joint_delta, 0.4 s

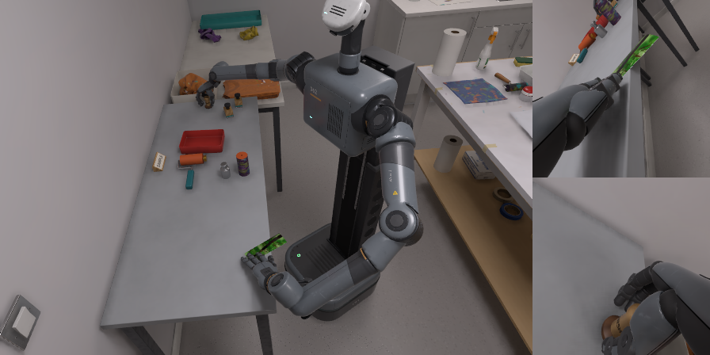R joints -24 60 32 59 73 -44 -9, 243 -850 909, 4 1 -100, 72 -69 2, 42, tips 17 17 124, 26 76 125, 6 76 125, -13 40 67. L joints 41 59 -71 67 -42 55 63, 534 215 856, 13 -16 -98, 11 98 -15, 27, tips 59 -103 74, 33 -141 98, 6 -152 103, -22 -144 97. Torso joints 748. Base. Camera 772 718 1873, -35 -63 -69, -84 53 -6

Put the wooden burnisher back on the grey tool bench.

R500500500501499500502500t500500500i500499500m500500500r500500500 L513490489479488521486497t500500500i500503503m500500499r500500500 B500500500
